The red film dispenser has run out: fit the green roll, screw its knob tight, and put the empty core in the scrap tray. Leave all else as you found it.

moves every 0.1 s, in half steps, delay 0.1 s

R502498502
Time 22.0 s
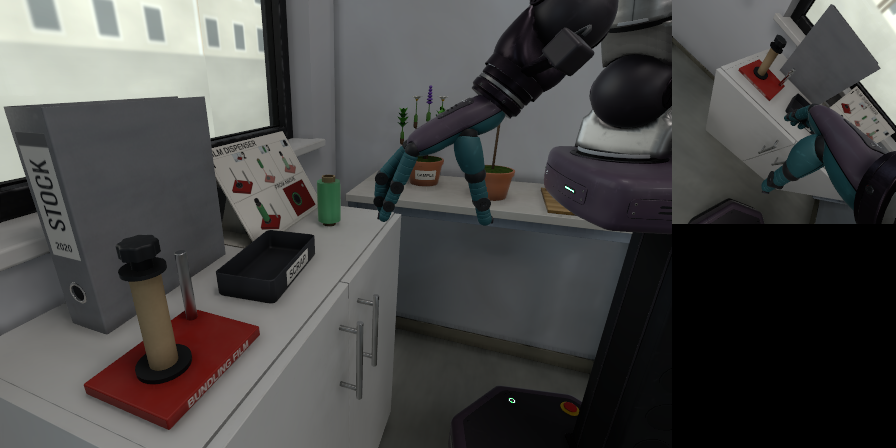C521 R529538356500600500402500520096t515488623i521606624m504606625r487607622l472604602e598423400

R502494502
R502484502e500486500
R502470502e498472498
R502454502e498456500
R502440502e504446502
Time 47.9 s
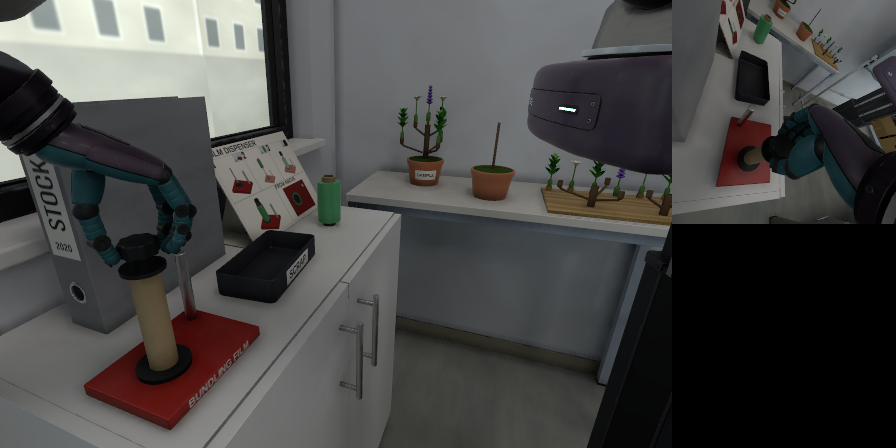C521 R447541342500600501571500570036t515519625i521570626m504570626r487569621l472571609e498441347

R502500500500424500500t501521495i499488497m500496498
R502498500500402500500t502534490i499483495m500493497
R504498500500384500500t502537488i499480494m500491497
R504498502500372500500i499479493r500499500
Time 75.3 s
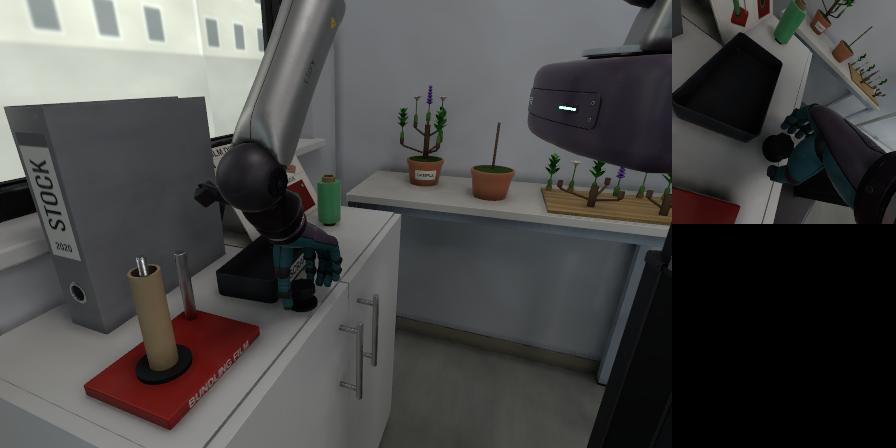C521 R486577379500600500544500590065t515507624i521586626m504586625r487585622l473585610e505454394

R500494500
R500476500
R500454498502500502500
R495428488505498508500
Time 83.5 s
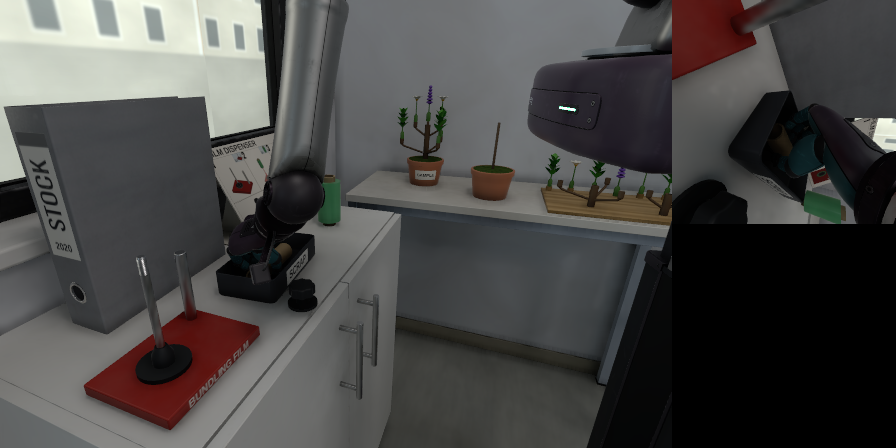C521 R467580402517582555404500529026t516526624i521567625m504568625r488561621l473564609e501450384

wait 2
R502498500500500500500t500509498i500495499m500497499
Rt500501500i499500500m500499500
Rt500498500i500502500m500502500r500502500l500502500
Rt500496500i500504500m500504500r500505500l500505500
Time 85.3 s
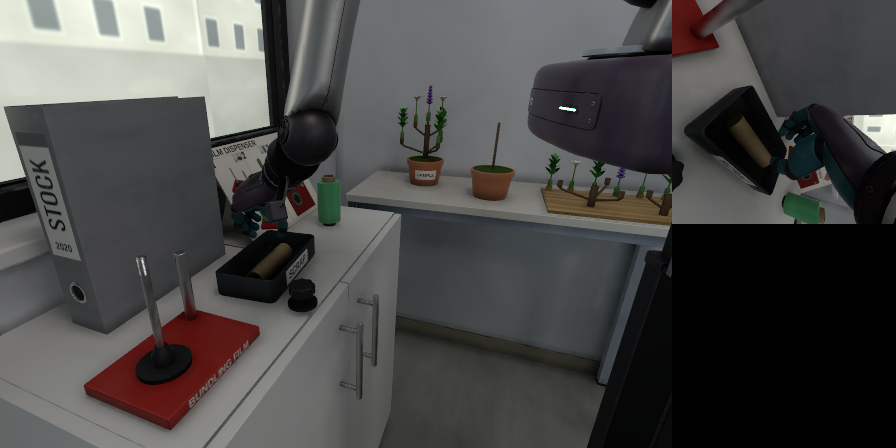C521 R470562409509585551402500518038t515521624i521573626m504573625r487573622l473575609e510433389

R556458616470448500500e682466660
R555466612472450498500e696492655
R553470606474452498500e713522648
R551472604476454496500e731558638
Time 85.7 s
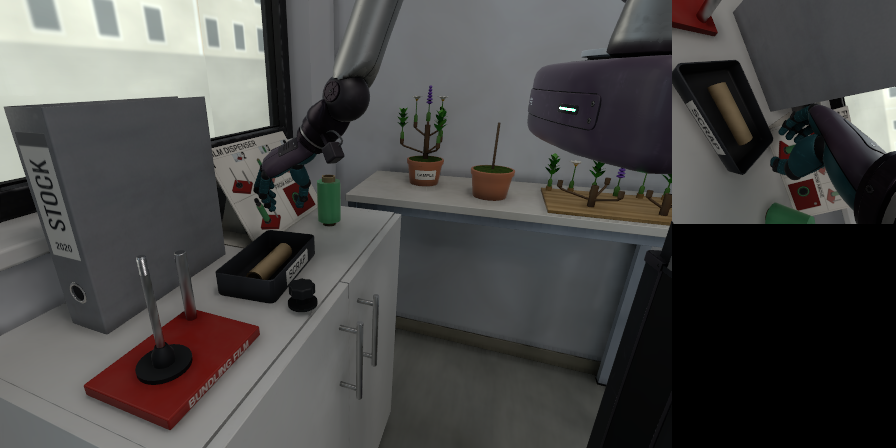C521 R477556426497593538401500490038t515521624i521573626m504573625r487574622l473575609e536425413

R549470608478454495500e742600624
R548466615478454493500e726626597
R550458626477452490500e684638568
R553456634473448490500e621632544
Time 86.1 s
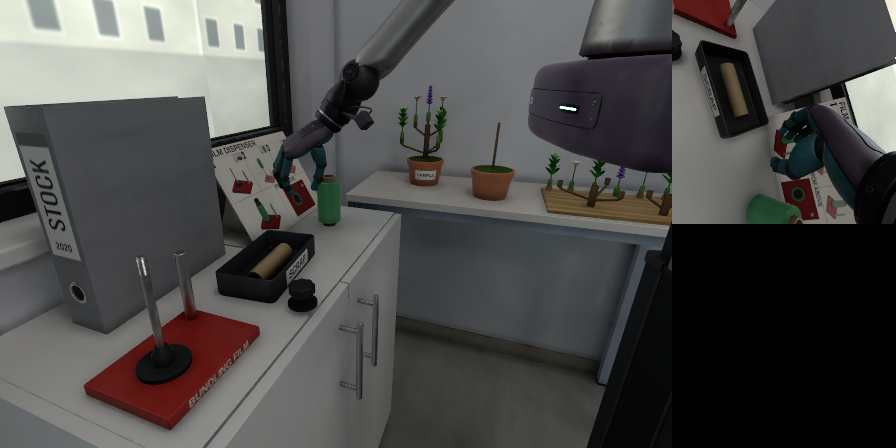C521 R484552442493597524407502464038t515521624i521573626m504573625r487574622l473575609e571436433

R553462634471444486500e550620529
R553472630471442484500e483604521
R545486611475448484500
R534498588481456487500
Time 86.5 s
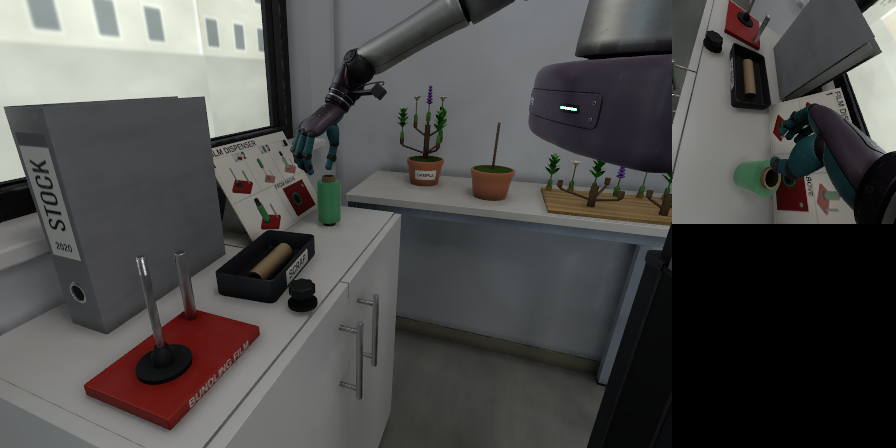C521 R492546463496600508422502437038t515521624i521573626m504573625r487574622l473575609e585456439

R522504556487470491500
hold
R505502508
hold
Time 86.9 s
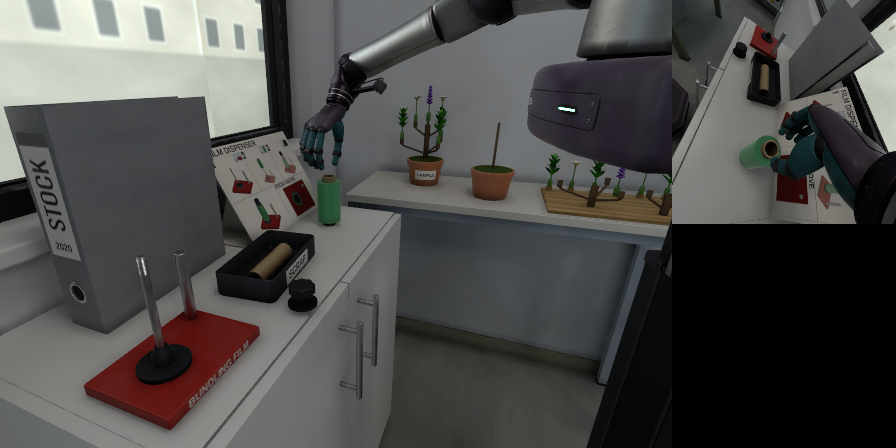C521 R496546472500600500434500425038t515521624i521573626m504573625r487574622l473575609e574465440

hold
R500498498
R500500498t500492500i500508500m500508500r500508500l500508500
R502510498t500480500i500519500m500520500r500519500l500516499
R502520496m500517500r500518500l500515498
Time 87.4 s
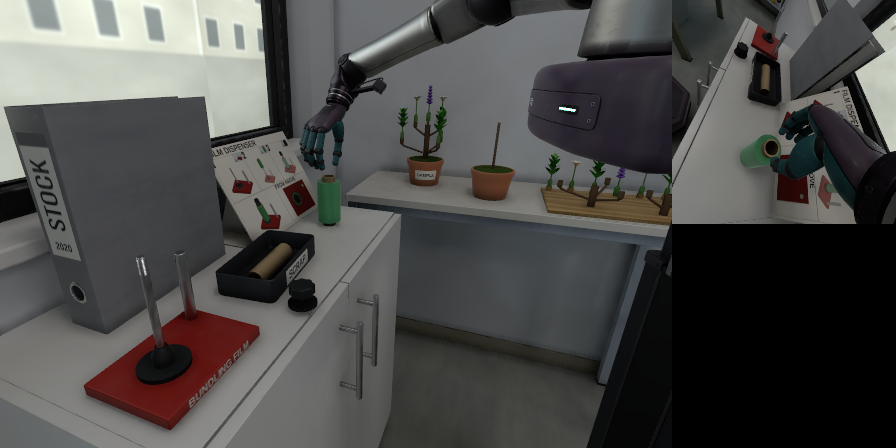C521 R496547472500600500434500425041t515519624i521575626m504575626r487575622l472577610e573466440

R504530496m500511500
R504538496l500504499
R504550496l500501500
R502558496l500501500
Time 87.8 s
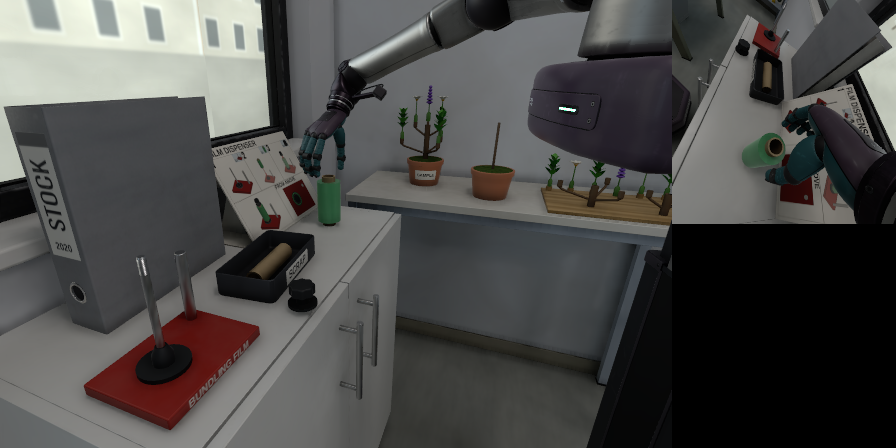C521 R496551472500600500434500425076t515501624i521592626m504592626r487593622l472593608e573468440

R502558496l500501500
R502548498
R502530498
hold
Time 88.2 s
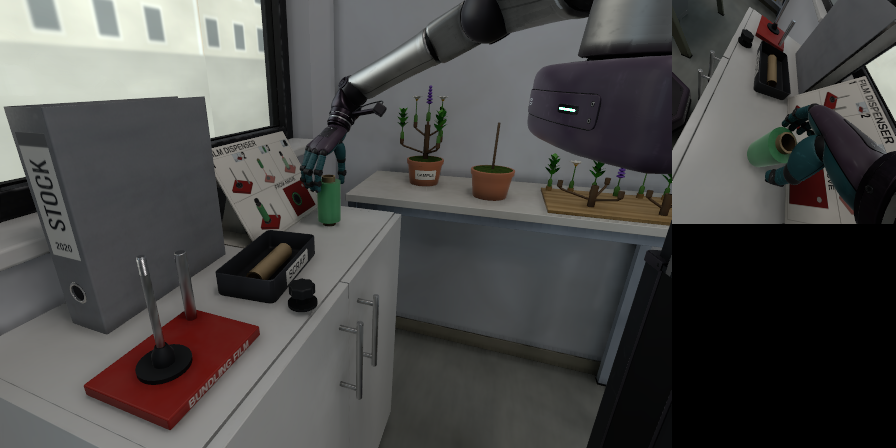C521 R496560472500600500434500425077t515500624i521592626m504592626r487593622l472593608e571474440

hold
hold
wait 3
R500498494
hold
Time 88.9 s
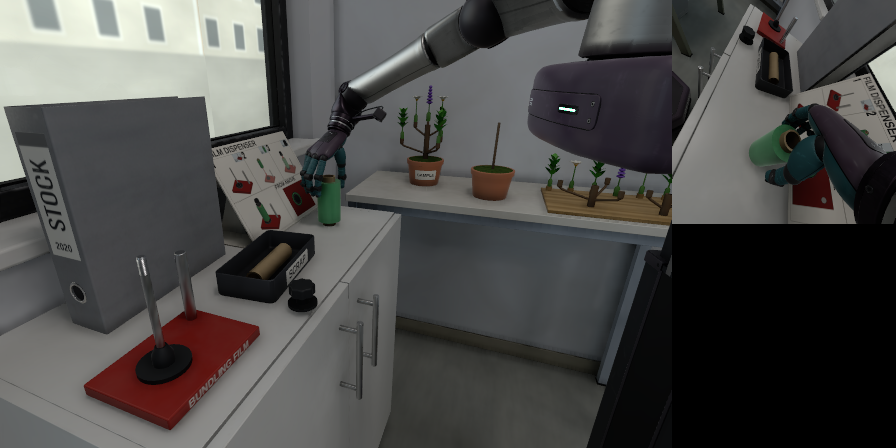C521 R496562472500600500434500425077t515500624i521592626m504592626r487593622l472593608e570475440

hold
hold
Rt500503500i500499500m500498500r500498500l500497501
Rt500512500i500490500m500489500r500488500l500488501
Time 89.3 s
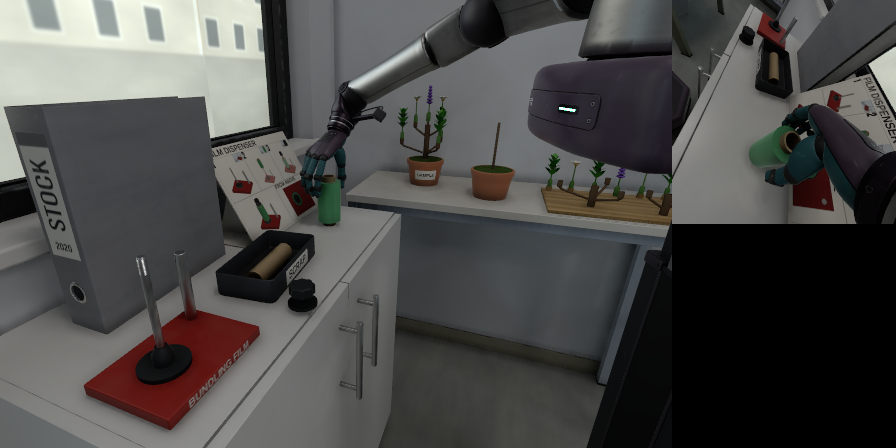C521 R496562472500600500434500425077t515501624i521592626m504592626r487593622l472593608e571475440

Rt500512500m500489500l500488501
Rt500511500i500490500m500488500r500488500l500490500
Rt500510500i500490500m500494500r500495500l500497500
Rt500503500i500496500m500499500r500495500l500497500
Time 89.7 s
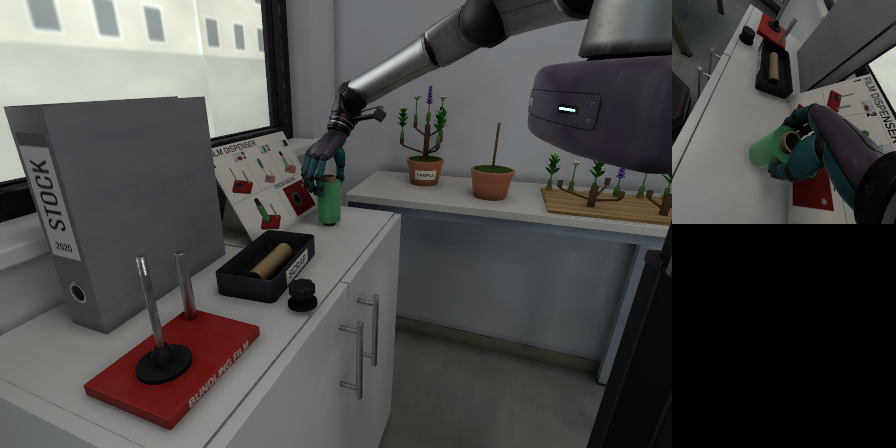C521 R496562472500600500434500425052t515513624i521581626m504580626r487580622l473579609e571475440

Rt500499500m500498499r500495500l500497500
Rt501508499i500495499m500496499
Rt501518497i500491498m500493498
Rt502524496i500489498m500493498
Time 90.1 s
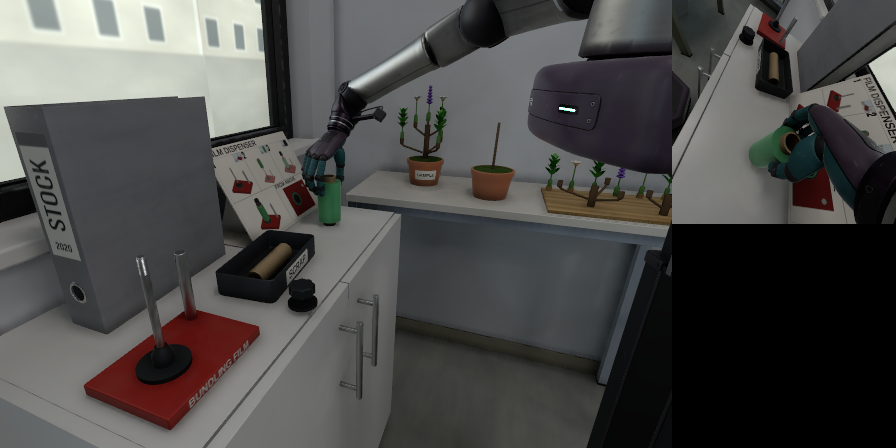C521 R496562472500600500434500425050t515514624i521578626m504579626r487574622l473576609e571475440

R500496496
R500480496t501523495i499486498m500490498r500497500l500497500
R500456494
R492434471500496500500t501522496
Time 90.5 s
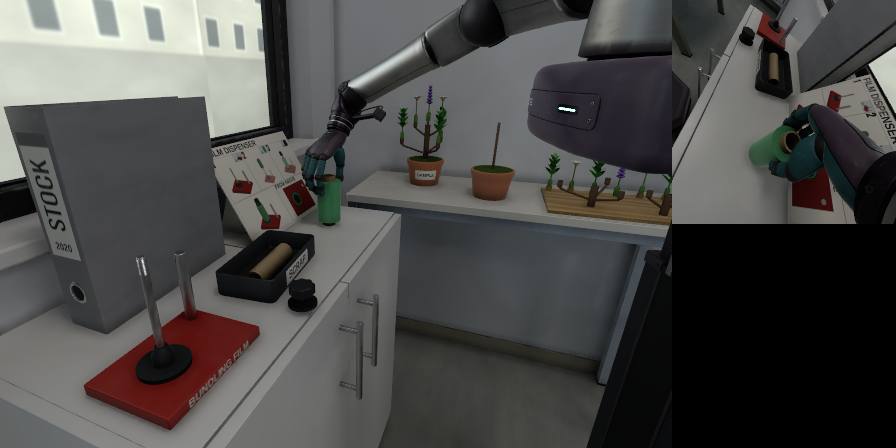C521 R496561471500600500434500425048t515516624i521578625m504579625r487573622l473574609e571475440

R480420441500494500500e522436501
R468424408500490500500e520432499
R461434387500488500500e514436497
R456446375500486500500e498444496
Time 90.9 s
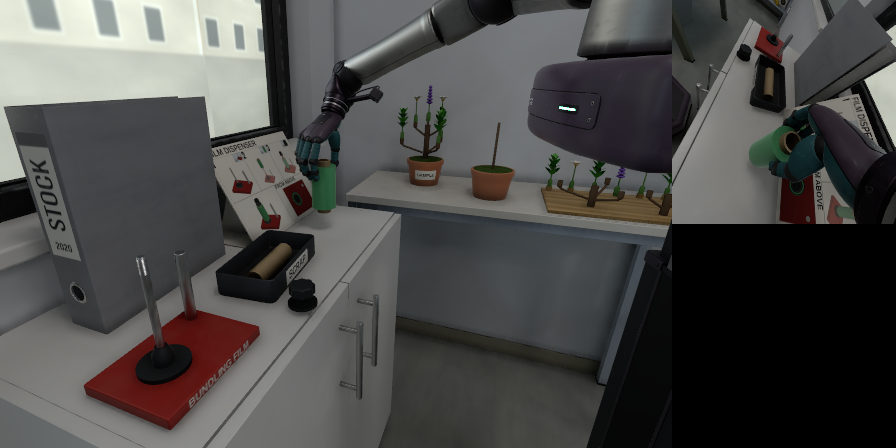C521 R493550462500600500437500423048t515515624i521578625m503579625r487571622l473573609e574465440

R453454371500484500500e488450493
R453458369500484500500e482458493
R453460367500484500500e475458490
R453462367498484500500
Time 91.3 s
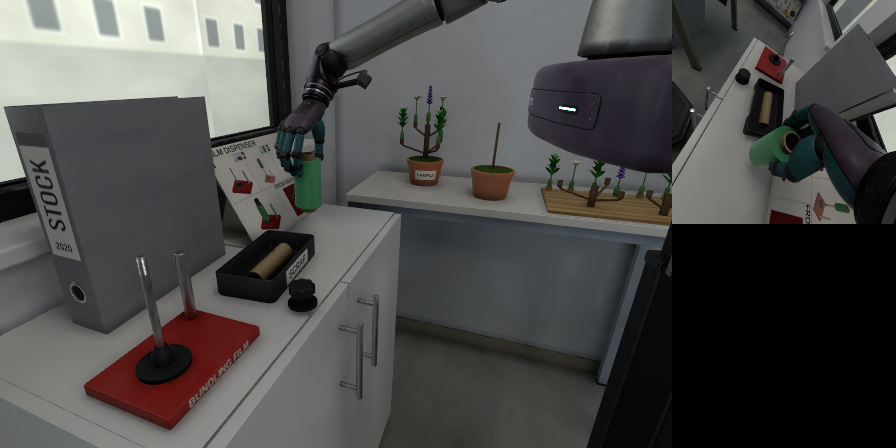C521 R485542442501600500444501417048t515515624i521578625m503579625r487571622l473573609e573456439

R453462367498484500500
R453462367498486500500
R453460367500486500500
R453460365500486500500
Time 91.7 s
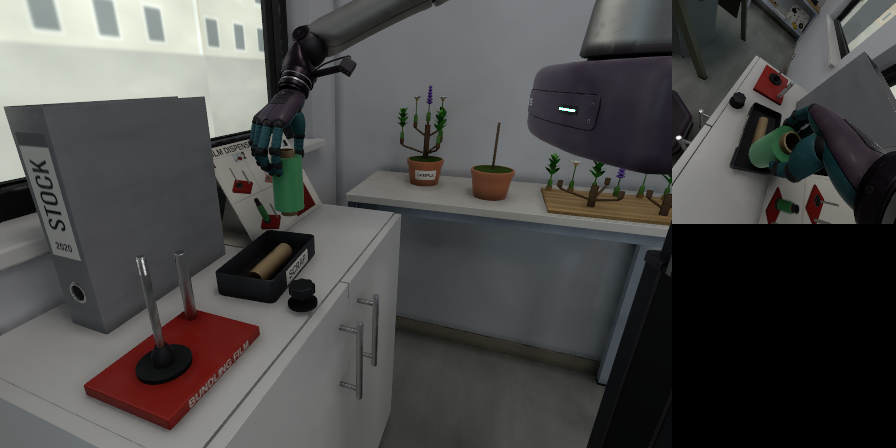C521 R477537420501600500451500413048t515515624i521578625m503579625r487571622l473573609e567450437

R453460367500484500500e441470478
R453460367500484500500e437474476
R453460369500484502500t500523495e434478474
R453458369500484502500e430478469
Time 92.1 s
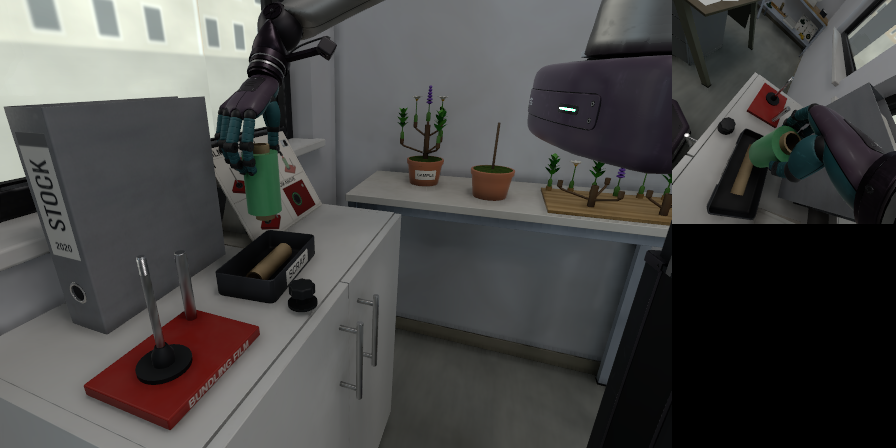C521 R469531399501600500459501409048t515515624i521578625m503579625r487571622l473573609e558444433

R453460369500486502500
R453460367498486500500
R453462367498486500500
R453462367500484500500
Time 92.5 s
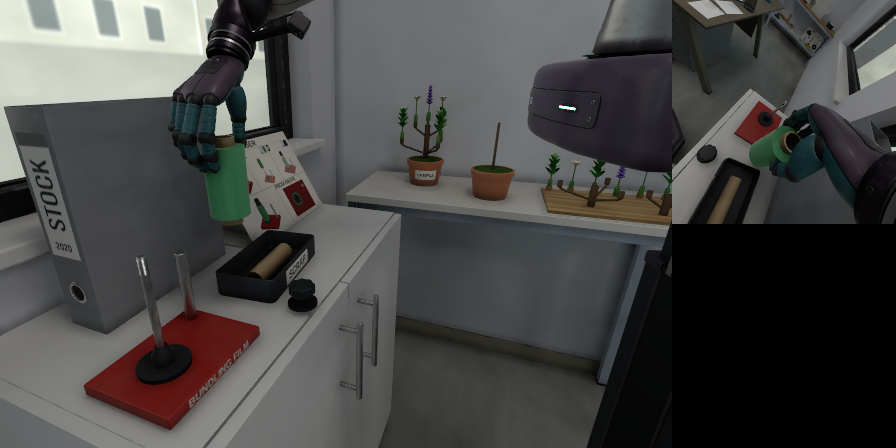C521 R461525378501600500466501406048t514515624i521578625m503579625r487571622l473573609e547440428

R453464367500484500500
R453468369500484502500
R454470373500486502500
R461476387500488502500
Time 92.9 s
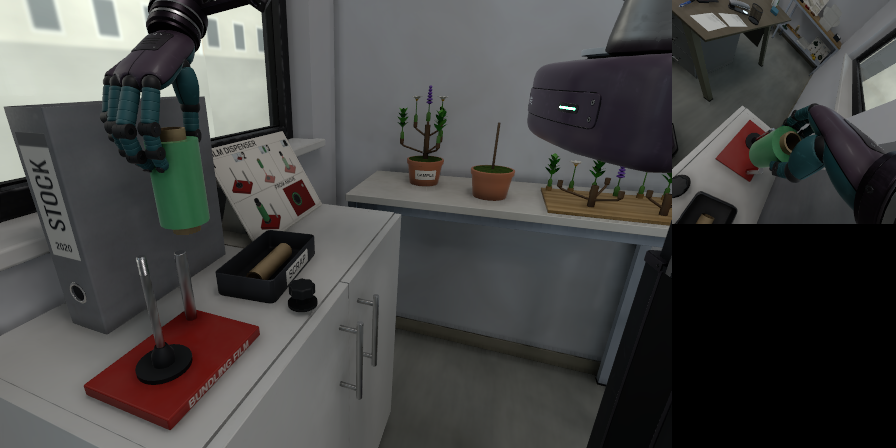C521 R452519357501600500475501403048t514515624i521578625m503579625r487571622l473573609e533438419

R470480410500490502500e445504452
R480488441e462510469
R490492469
hold
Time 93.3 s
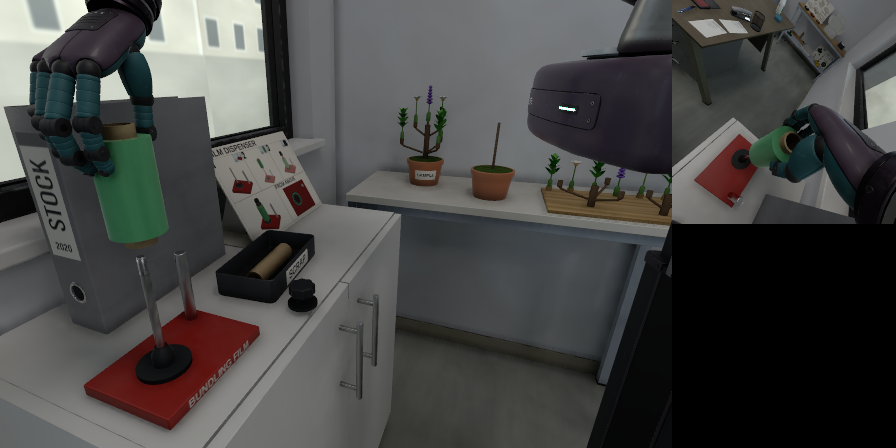C521 R447517343501600501480501402048t514515624i521578625m503579625r487571622l473573609e523438411

hold
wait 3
R504498500
R504498502
hold
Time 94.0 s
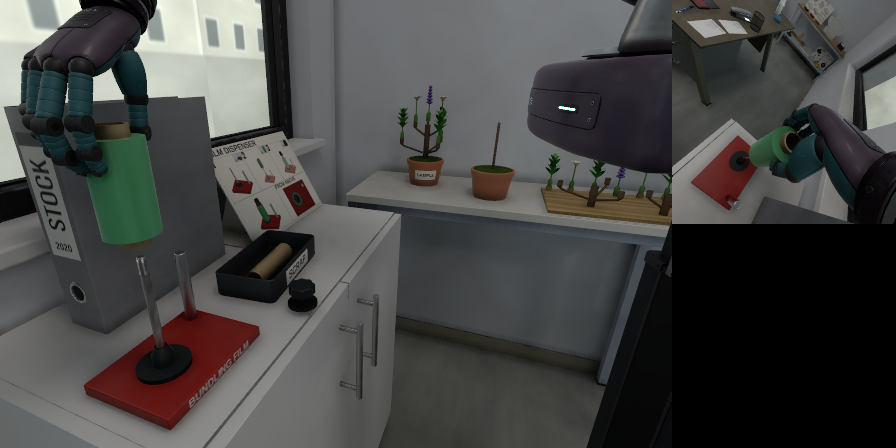C521 R447517342500600500480500402048t514515624i521578625m503579625r487571622l473573609e523438410

hold
hold
R504514502
R506534502
R506558502
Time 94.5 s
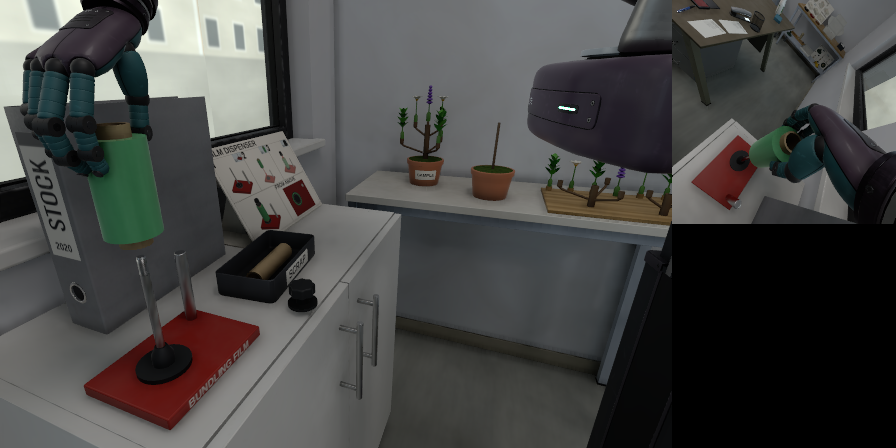C521 R447517342500600500480500402048t514515624i521578625m503579625r487571622l473573609e523438410

R504574502
R504592500
R502604500
R502612500
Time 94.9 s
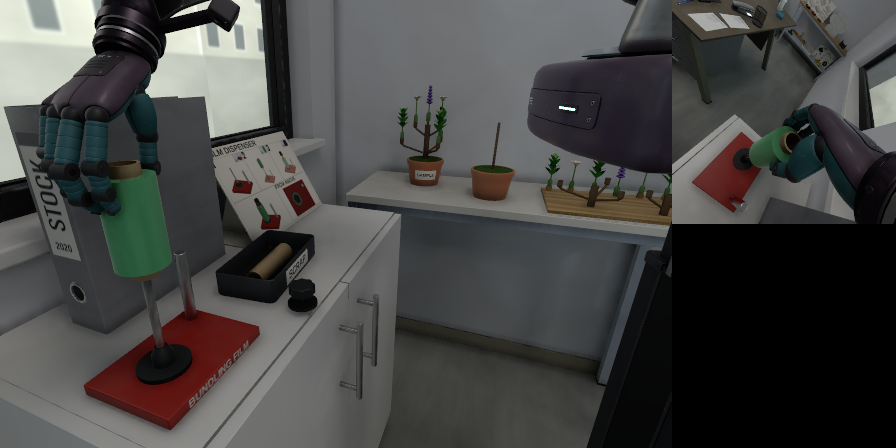C521 R447528343500600500480500402048t514515624i521578625m503579625r487571622l473573609e521444411

R502612500
R504598500
R504582500
R504562500
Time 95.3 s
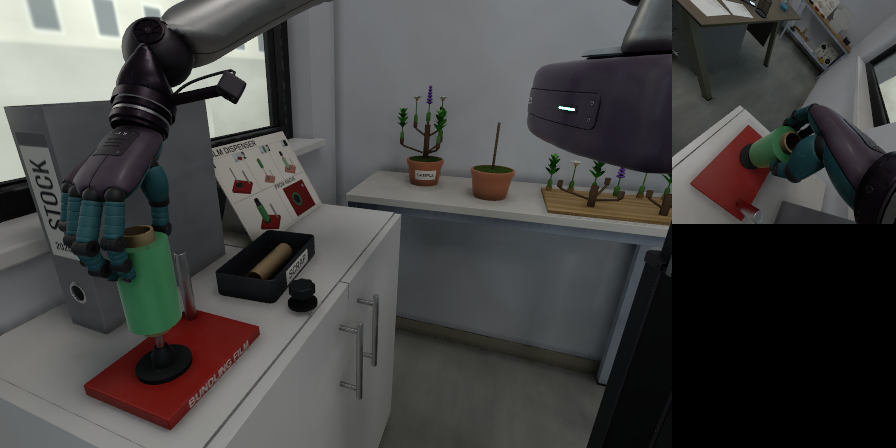C521 R447546343501600500480500402048t514515624i521578625m503579625r487571622l473573609e517455411

R504548500t502523496m501491499
R502528500
hold
hold
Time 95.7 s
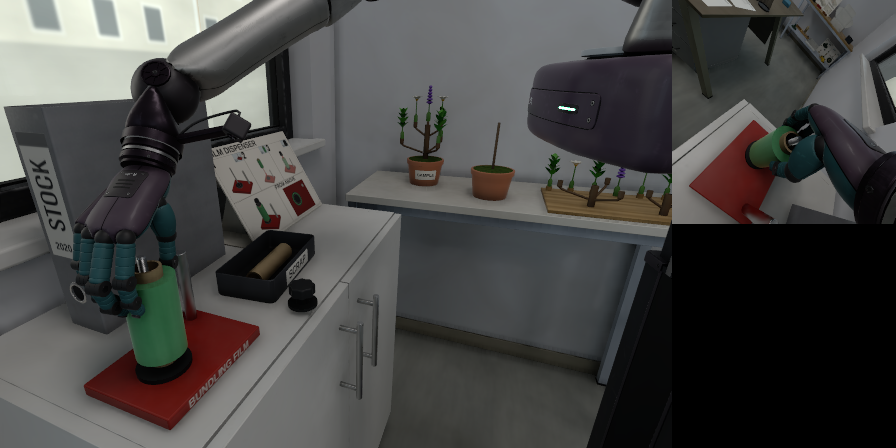C521 R447556342500600500480500402048t514515624i521578625m504580626r487571622l473573609e515460410

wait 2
R504500500t501512498i500493499m500495499
Rt500499500i500499500m500499500
Rt500498500i500502500m500502500r500502500l500502500
Rt500496500i500504500m500504500r500505500l500505500
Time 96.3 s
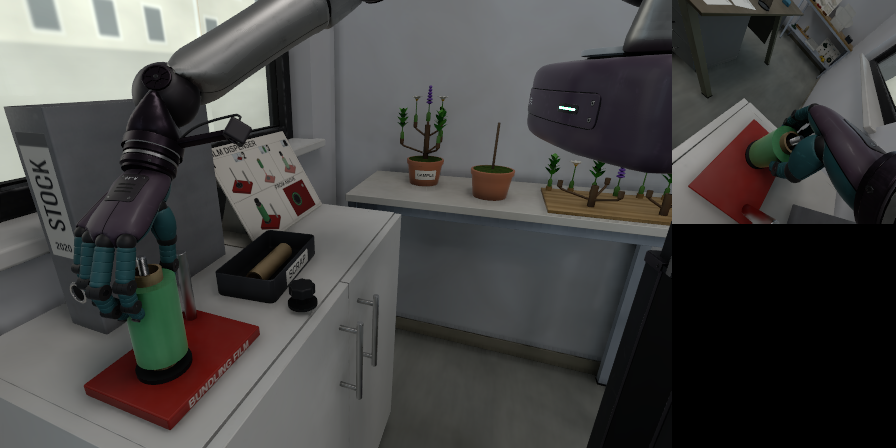C521 R447556342500600500480500402051t514514624i521579625m504580626r487571622l473573609e515461410

Rt500490500i500510500m500510500r500516500l500514500
Rt501490500i500510500m500510499r500516500l500513500
Rt501494500i500505500m500505499
Rt501499500m500500499
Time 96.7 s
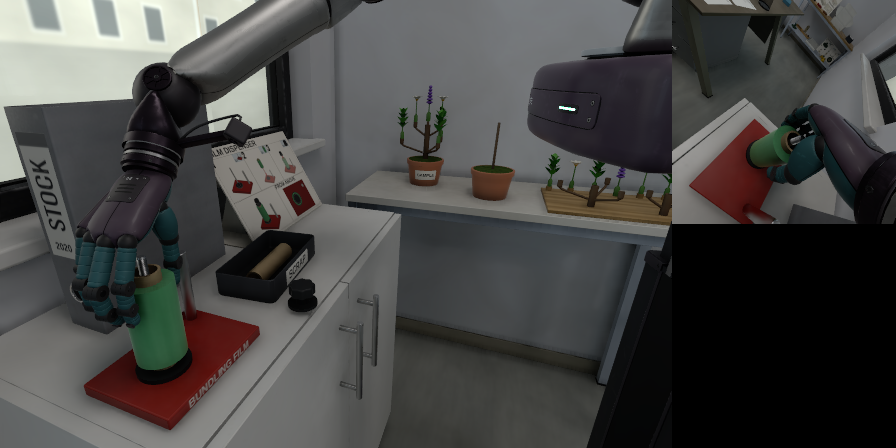C521 R448556342500600500480500402070t514504624i521589626m504590626r487587622l472588610e515461410

R500486500l500503499
R500466500e506488504
R502440500
R502416502
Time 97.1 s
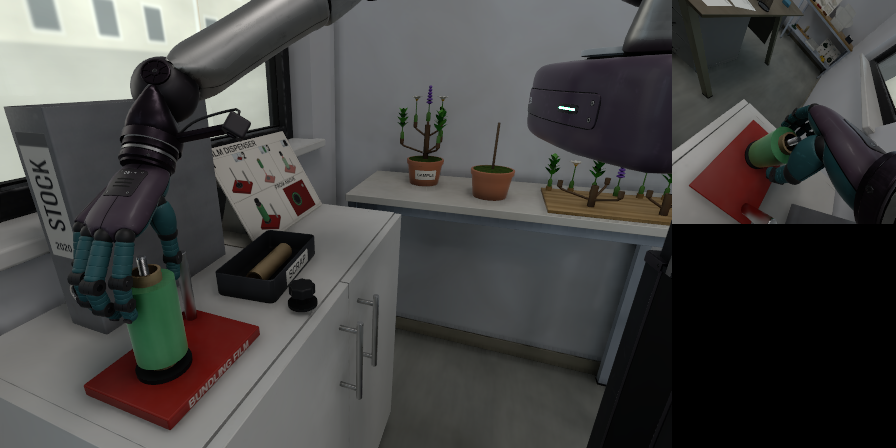C521 R447554342500600500480500402070t515504624i521589626m504589625r487589622l472591609e515460410

R509402509
R525398518500498504500
R546418535502498506500
R570456557501500508500
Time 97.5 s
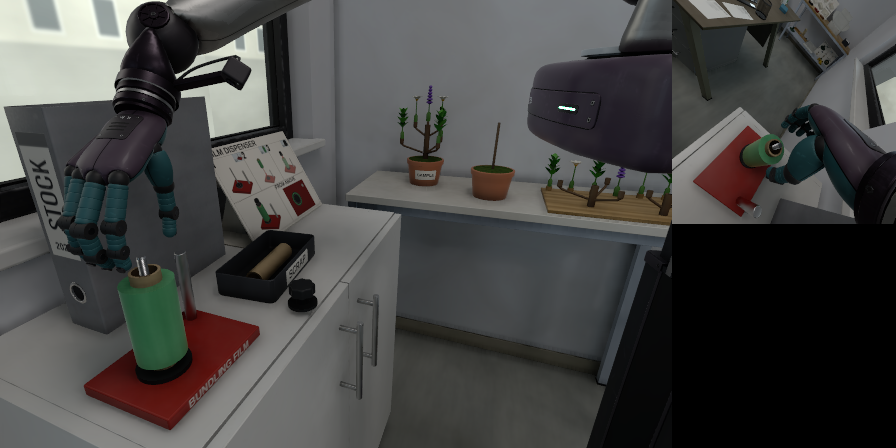C521 R449539344499600500480500402070t515505624i521589626m504589625r487589622l472591609e519451412

R583498572501500508500
R587536578
R583560578
R579574575500500496500
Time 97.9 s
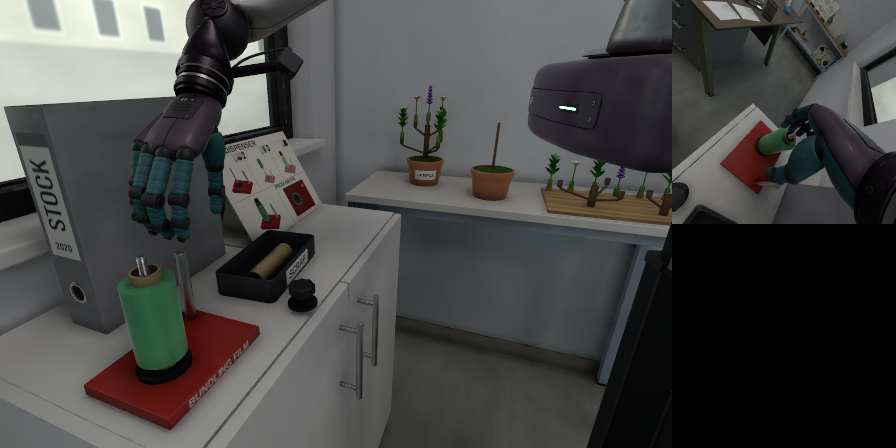C521 R461538355495600501480500402070t515505624i521589626m504589625r487589622l472591609e532445421

R575580573
R573582571498500494500
R573580571498500494500e555554540
R574576569498500494500e560552538
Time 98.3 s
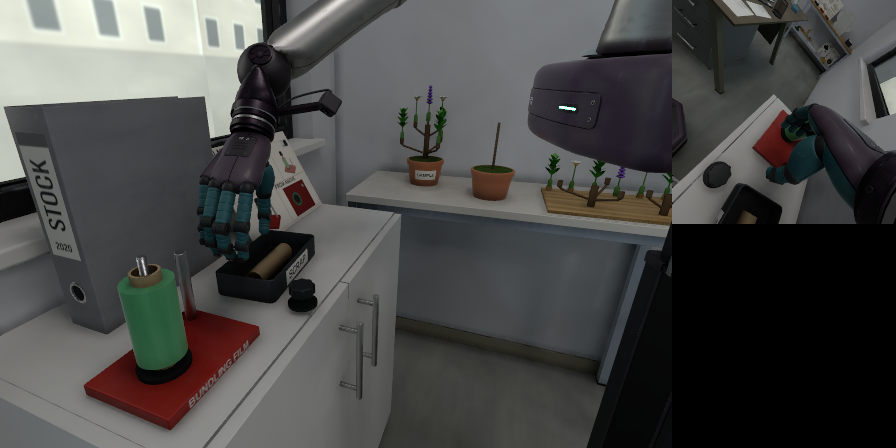C521 R473551367497600501480500402070t515505624i521589626m504589625r487589622l472591609e541451429

R566566563500500494500
R555552550500500496500
R538536533
R523520518500500498500
